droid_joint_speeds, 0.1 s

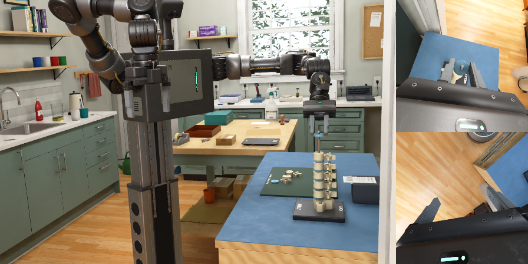R joints -32 138 34 104 -70 36 138, 481 -412 430, 0 0 -100, 0 100 0, 110. L joints 90 44 -94 95 -41 6 -96, 646 170 292, 37 -61 -71, -86 -52 0, 34. Torso joints 915. Base. Camera 1450 -1097 577, -74 65 -18, 67 74 -5

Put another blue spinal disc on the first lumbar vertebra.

[-0.01, 0.01, 0.00, -0.01, 0.00, 0.00, -0.01, 0.00, -0.18, -0.02, -0.04, -0.08, 0.14, -0.06, -0.13, 1.00, -0.001, 0.000, 0.000, 0.00]
